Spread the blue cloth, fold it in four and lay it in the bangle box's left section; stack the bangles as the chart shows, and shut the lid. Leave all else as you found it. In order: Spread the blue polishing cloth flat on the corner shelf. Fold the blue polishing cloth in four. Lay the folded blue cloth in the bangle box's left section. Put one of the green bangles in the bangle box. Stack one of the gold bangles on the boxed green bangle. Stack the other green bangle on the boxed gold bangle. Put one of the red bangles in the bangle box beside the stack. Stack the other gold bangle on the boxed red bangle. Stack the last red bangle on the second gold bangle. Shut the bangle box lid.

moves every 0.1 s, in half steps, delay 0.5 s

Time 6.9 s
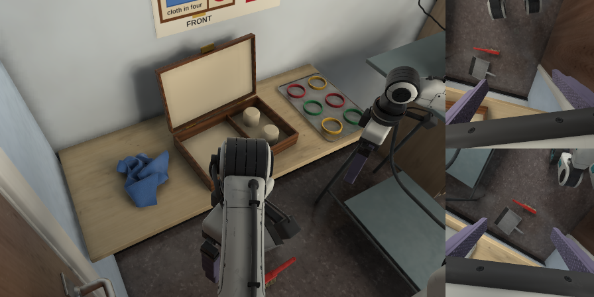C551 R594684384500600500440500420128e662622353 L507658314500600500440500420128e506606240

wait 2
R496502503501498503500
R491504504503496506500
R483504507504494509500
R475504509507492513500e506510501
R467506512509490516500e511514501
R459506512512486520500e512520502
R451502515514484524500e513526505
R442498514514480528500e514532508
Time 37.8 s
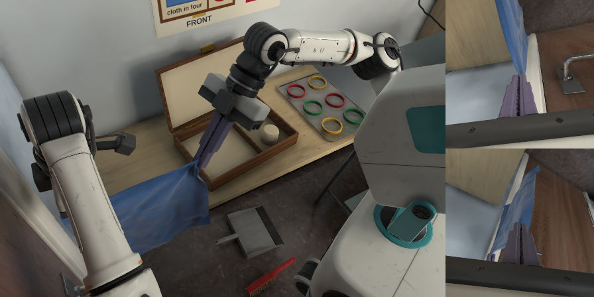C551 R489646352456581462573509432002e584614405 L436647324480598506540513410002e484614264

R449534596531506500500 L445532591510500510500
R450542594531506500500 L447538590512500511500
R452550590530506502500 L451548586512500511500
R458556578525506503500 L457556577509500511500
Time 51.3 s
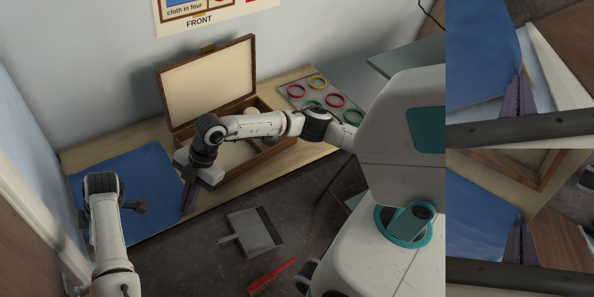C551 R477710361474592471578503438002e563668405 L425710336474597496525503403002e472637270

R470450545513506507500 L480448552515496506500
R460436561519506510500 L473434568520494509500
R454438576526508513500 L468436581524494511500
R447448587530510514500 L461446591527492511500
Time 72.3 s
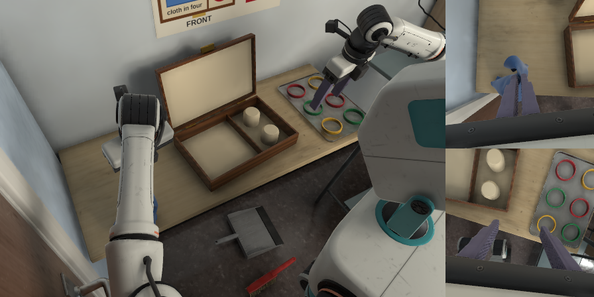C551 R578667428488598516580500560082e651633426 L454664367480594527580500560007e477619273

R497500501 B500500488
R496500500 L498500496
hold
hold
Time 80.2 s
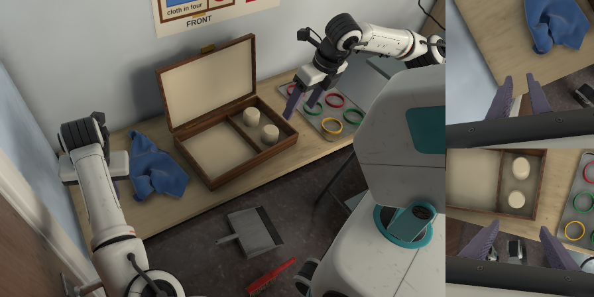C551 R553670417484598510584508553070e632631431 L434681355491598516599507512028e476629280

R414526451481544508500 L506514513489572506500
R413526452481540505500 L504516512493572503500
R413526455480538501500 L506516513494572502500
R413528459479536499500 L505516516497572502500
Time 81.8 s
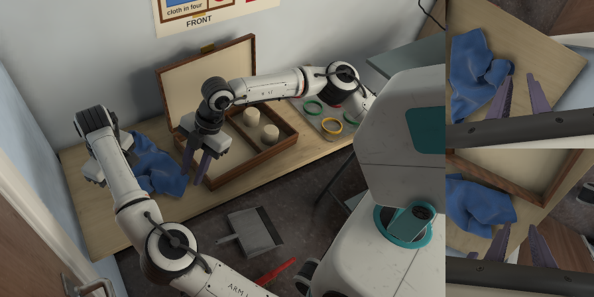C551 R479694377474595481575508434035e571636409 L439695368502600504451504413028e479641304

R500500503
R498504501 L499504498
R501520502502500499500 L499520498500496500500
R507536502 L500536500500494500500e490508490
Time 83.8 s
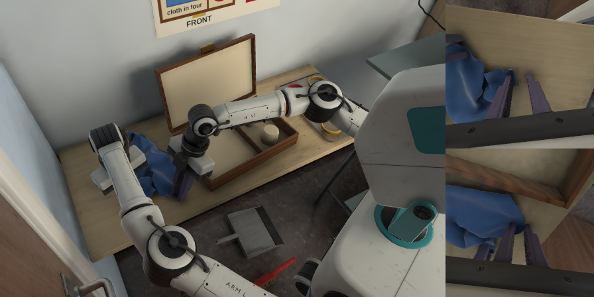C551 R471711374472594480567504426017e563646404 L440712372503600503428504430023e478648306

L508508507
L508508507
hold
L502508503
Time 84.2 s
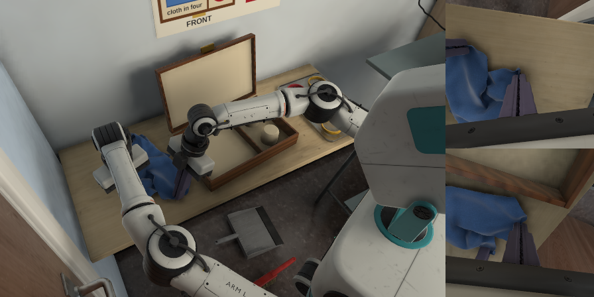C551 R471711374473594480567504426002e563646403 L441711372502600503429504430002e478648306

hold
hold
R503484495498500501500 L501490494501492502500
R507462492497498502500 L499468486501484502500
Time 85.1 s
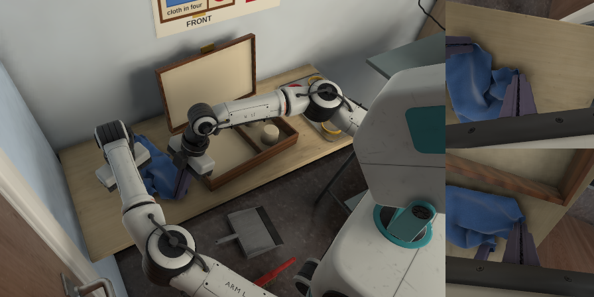C551 R471709374472594480567504426002e563646404 L442710373502600503432503427002e478648306

R516412482495496507500 L492412458505462503500e506452459
R518414478495496507500 L494414454504462502500
R520416477495496507500 L493416449504462502500
R521418478495496507500 L492418445502462503500
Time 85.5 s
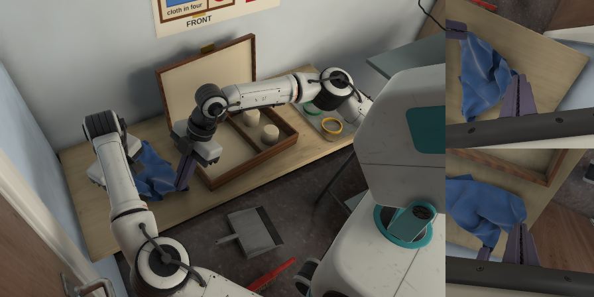C551 R474691370468592476569505428002e567638406 L441692366498600507452505413002e476639297

R521422475495496507500 L492422442502462503500
R524426473495496507500 L492426439505462503500
R525426470495496507500 L492428435505462503500
R525428470495496507500 L490428433504462502500
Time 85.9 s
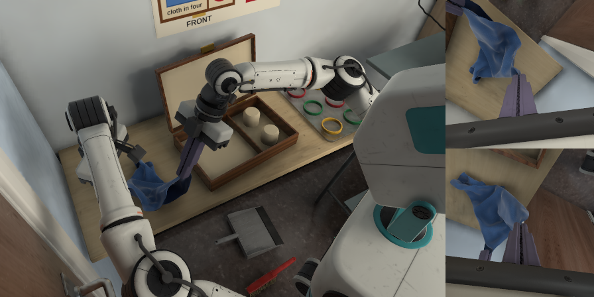C551 R477674367465589472571506430002e572630406 L440675358494599509475508403002e477629287

R524430473495496507500 L490430433502464503500
R523432474495496507500 L493434437502466503500e523464471
R521438475497496505500 L494438441502468503500e527462476
R518454481497496505500 L494452454502476503500e522474485
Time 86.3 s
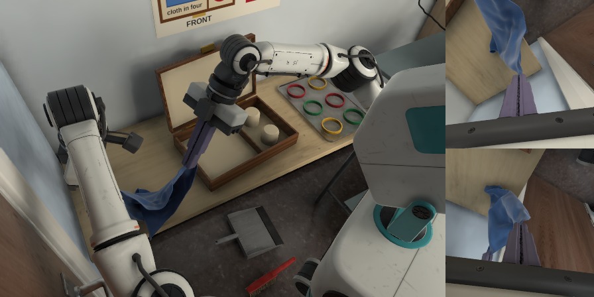C551 R483655361460586468573508432002e576623406 L438656343488599511508512401002e479622278

R512470486 L496470470501484502500e517482492
R505484493 L497486484500492500500
hold
hold
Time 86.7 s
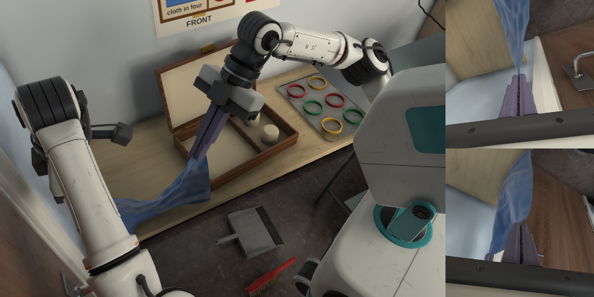C551 R488639355457583464574509433002e579617404 L436641329483598510534515407002e483616271

hold
hold
hold
hold
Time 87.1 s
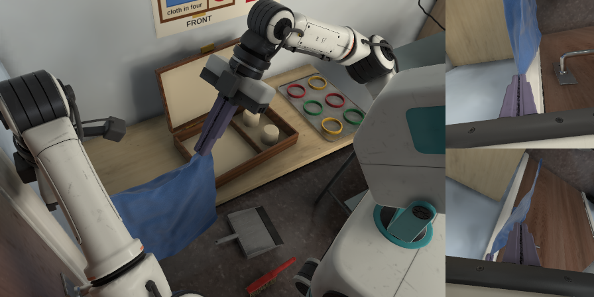C551 R491633352456581462575510434002e581614403 L435635323482598509543516411002e486611268

hold
hold
hold
L500500500500498500500
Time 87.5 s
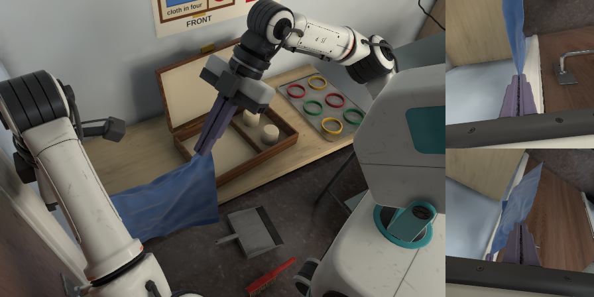C551 R490633352456581462575510434002e581614403 L435635323482598509543516411002e486611268

hold
hold
hold
hold
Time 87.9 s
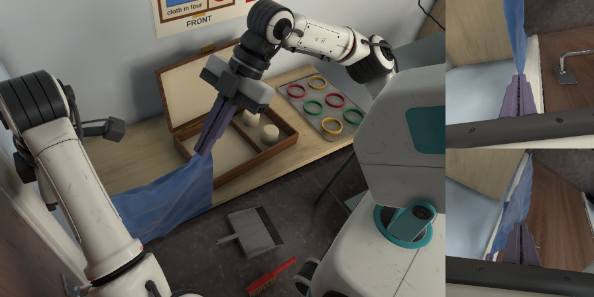C551 R490633352456582462575510434002e581615403 L435635323482598509543516411002e486611268

hold
hold
hold
hold
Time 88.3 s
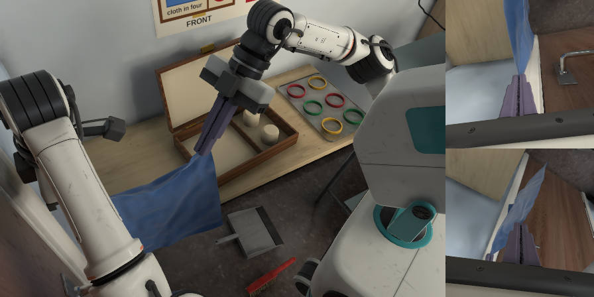C551 R490633352456582462575510434002e581615403 L435635323482598509543516411002e486611269

hold
hold
hold
hold
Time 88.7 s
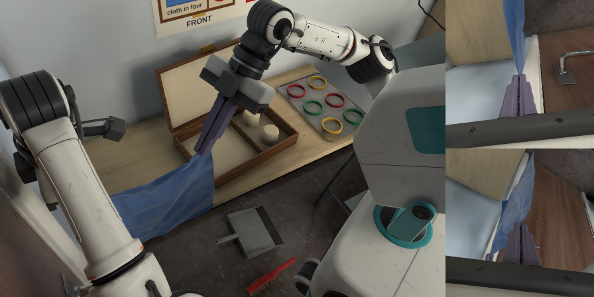C551 R490633352456581462575510434002e581615403 L435635323482598509543516411002e486611269

hold
hold
hold
hold
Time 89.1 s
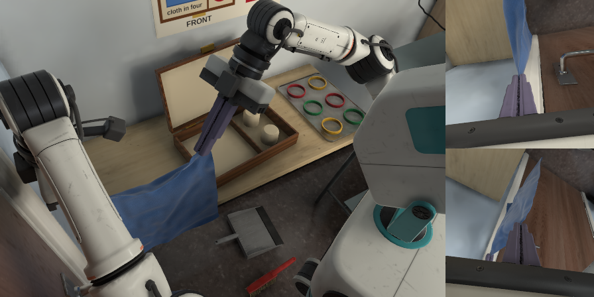C551 R490633352456582462575510434002e581615403 L435635323482598509543516411002e486611269

hold
hold
hold
hold
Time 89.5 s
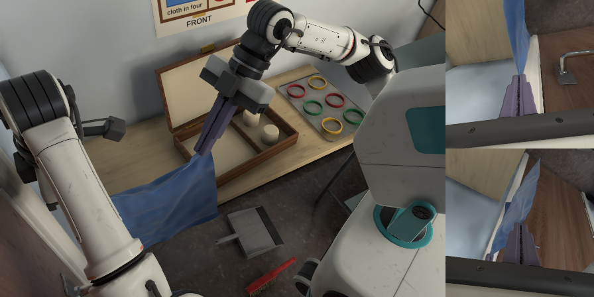C551 R490633352456582462575510434002e581615403 L435635323482598509543516411002e486611269

hold
hold
hold
hold
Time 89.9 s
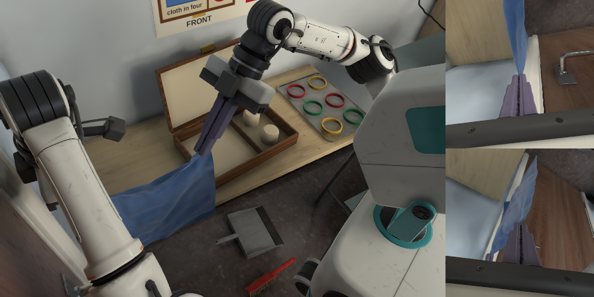C551 R490633352456582462575510434002e581615403 L435635323482598509543516411002e486611269

hold
hold
hold
hold
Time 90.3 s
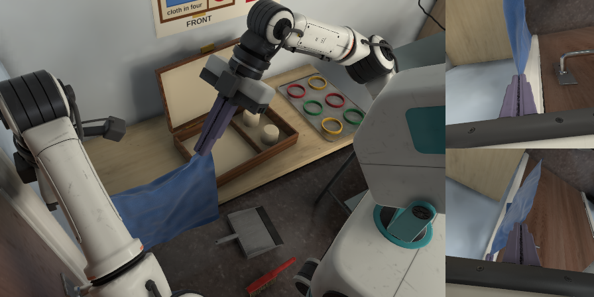C551 R490633352456582462575510434002e581615403 L435635323482598509543516411002e486611269

hold
hold
hold
hold
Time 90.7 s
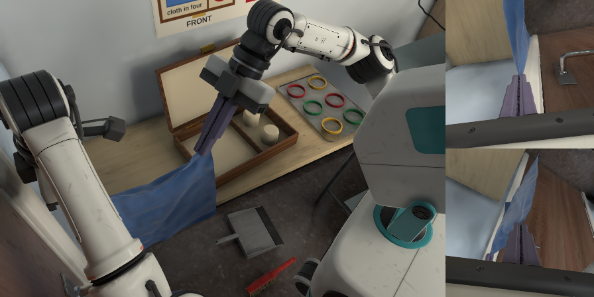C551 R490633352456582462575510434002e581615403 L435635323482598509543516411002e486611269

hold
hold
hold
hold
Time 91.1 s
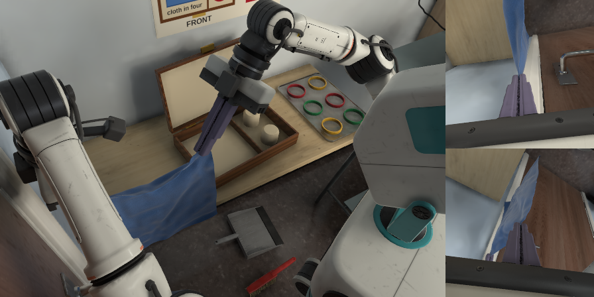C551 R490633352456582462575510434002e581615403 L435635323482598509543516411002e486611269

hold
hold
hold
hold
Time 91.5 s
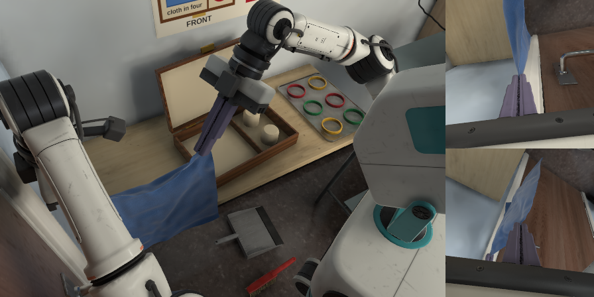C551 R490633352456582462575510434002e581615403 L435635323482598509543516411002e486611269

hold
hold
hold
hold
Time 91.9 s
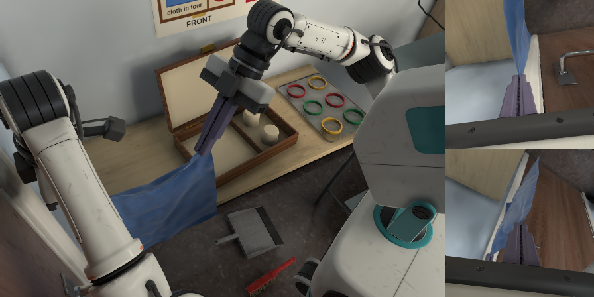C551 R490633352456582462575510434002e581615403 L435635323482598509543516411002e486611269

hold
hold
hold
hold
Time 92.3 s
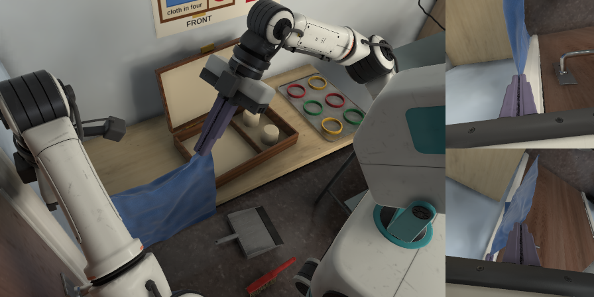C551 R490633352456582462575510434002e581615403 L435635323482598509543516411002e486611269

hold
hold
hold
hold
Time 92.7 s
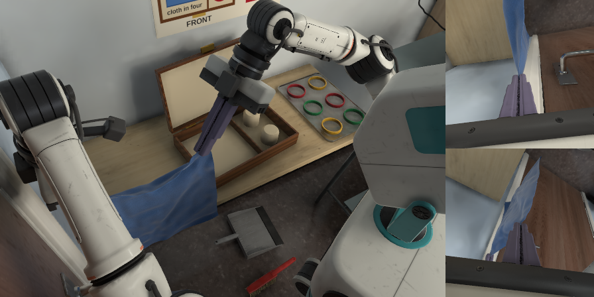C551 R490633352456582462575510434002e581615403 L435635323482598509543516411002e486611269

hold
hold
hold
hold
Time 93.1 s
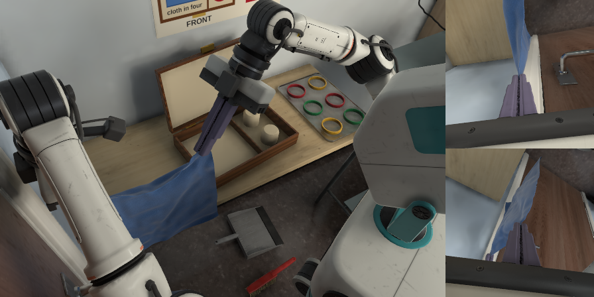C551 R490633352456582462575510434002e581615403 L435635323482598509543516411002e486611269

R496526501 L496524501497502502500
R493554503503502498500 L490552500495502507500
R488580507503504495500 L484578500492504509500
R483590511503506495500 L481590502490504510500
R476590527506508495500 L475588520493504511500
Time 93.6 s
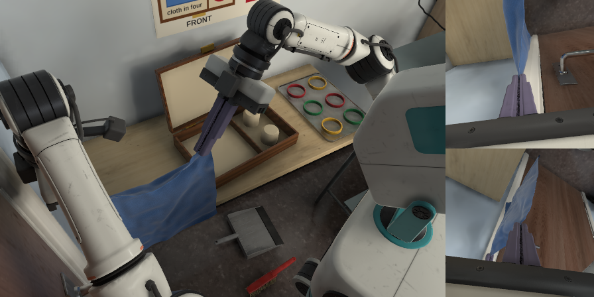C551 R490633352456582462575510434002e581615403 L435635323482598509543516411002e486611269

R468580546513510497500 L466576540498504510500
R458560567520512499500 L456556563503502507500
R451544583527514502500 L450540581509502508500e491510559
R450536591528514503500 L448534588512502508500
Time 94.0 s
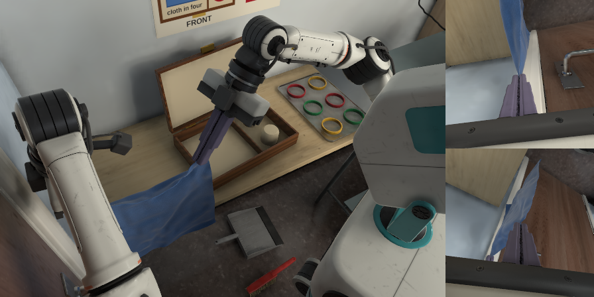C551 R489644353457583464574509433002e580618406 L433645323477597505541515410002e484615263

R452536590528514503500 L448534588512502508500
R452544587528514503500 L449542584511502507500
R454552580528514503500 L453550579511502507500
R461556570522512502500 L458556569510500510500
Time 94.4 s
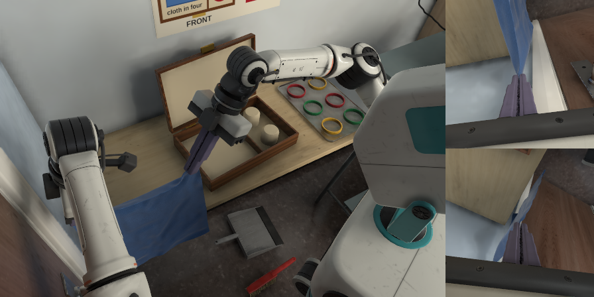C551 R482661362457587475569514429002e578623407 L426662331471596503538515409002e479621266

R468560559517512502500 L463558560507500509500
R472566551514510502500 L469562551505500509500
R475572546514510502500 L473568547505500509500
R477574542514510502500e480526491 L475572543506502508500
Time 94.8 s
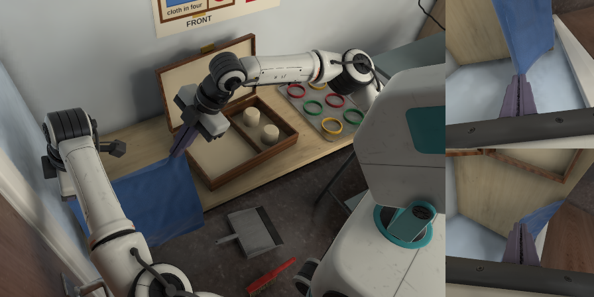C551 R471670382454589497562530427002e573624404 L415670350467594511536523410002e478625282

R477574542514510502500e480528488 L476572540506502508500
R478570543514510502500 L475570543507500509500
R477564544515510503500 L474564544507500509500
R473546547518510506500 L473546550514502512500
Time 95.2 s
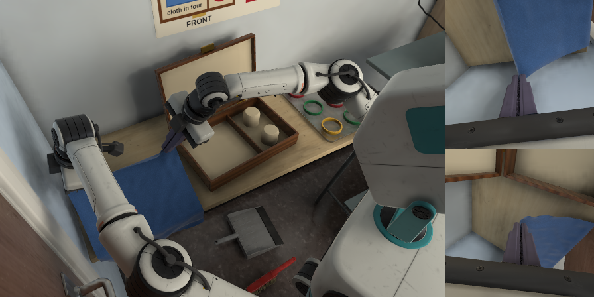C551 R464683395454588514555540427002e568630401 L407683363462591515534530411002e477634293

R474530551521510507500 L470528552522504515500
R473516555522510508500 L468514556528506519500
R470508555523510510500 L468506559529506517500
R471504554520510509500e481540477 L470502555528504516500
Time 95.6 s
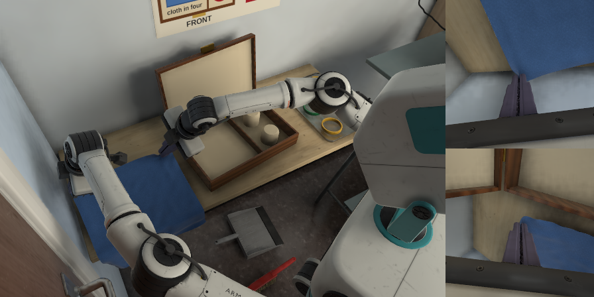C551 R459700405455585526549548428002e563637399 L402699373456588519532535412002e476643300

R476502547517510509500e484542480 L475500546524504514500
R487502528511506504500e489528483 L484500525513502510500
Re498512494 L493500508
L498498501501500502500
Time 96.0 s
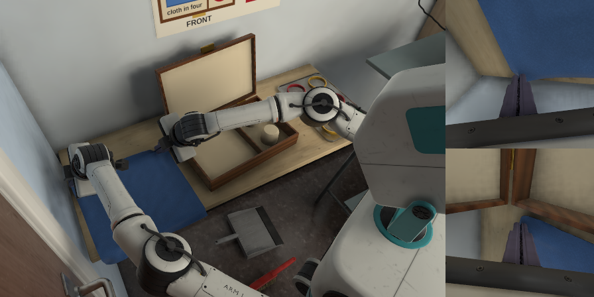C551 R453707416453578541542560432002e558644394 L395707384448579533525550417002e476650303

hold
hold
hold
hold
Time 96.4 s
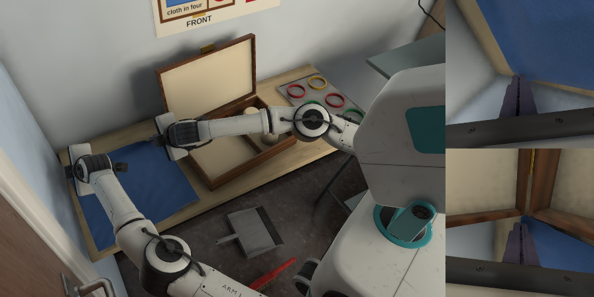C551 R448708425452570553534570438002e554652390 L390708394443568546518565426002e476655304

R500500500501500502522 L499500498500500500522
hold
hold
L500500500
hold
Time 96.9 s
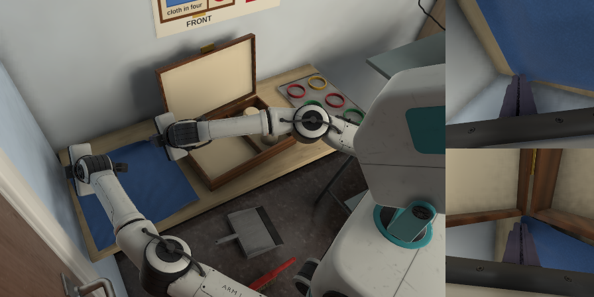C551 R448708425452570553534571438002e554652390 L390707394442567546517566427002e476655304

R500506497499500498500
R499506498 L500502503
R495500507504500502500 L494498512502500503500
R491494515509502505500 L491494520504500505500
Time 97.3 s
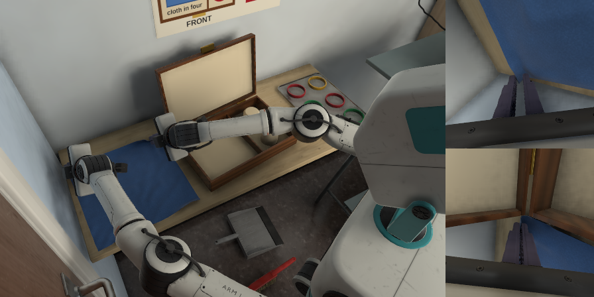C551 R448708425452569554534571438012e555652390 L390707394442567547517566427022e476655304

R489496519511502507500e494520499 L489494522507502505500
R489500512513502507500e499536506 L491496520508502507500
R489502509516502510500e501556514 L489500519509500508500
R499486511513504510500 L497490512508500507500
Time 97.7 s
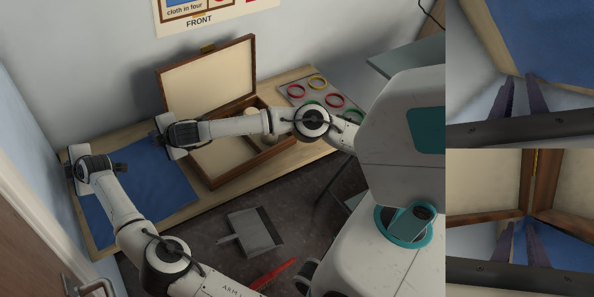C551 R448707425452569554534571439023e555652390 L390707394442567546517566427023e476655304

R510464502e512518528 L507468497
R516446482e517498530 L518444481
R522454470499496498500 L525454470496500498500
R521470465492492493500 L524472466492500493500
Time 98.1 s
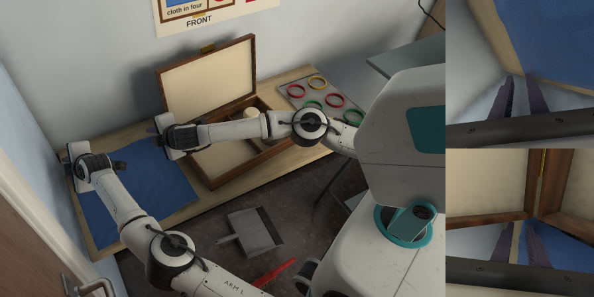C551 R446707428450563560530577444024e554656390 L388706398440563550514569429024e478657308

R520484464484486487500 L522484464486500488500
R519492459478480482500 L523490461482500487500
R521492455477478480500 L525492457479502486500e504470489
R522492451478478482500 L525492452479502486500e503470488
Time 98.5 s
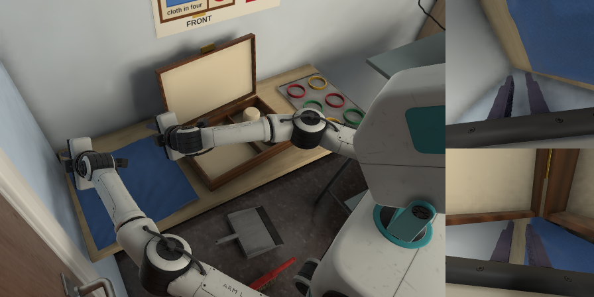C551 R447700428448557564525582448024e556661395 L389699398438559552512572432024e476652302

R524492450478478482500 L527490450479500486500
R525492452475478482500 L528492452479500483500
R525494452475478482500 L527494453479500483500
R525498452477480480500 L525496452479500486500
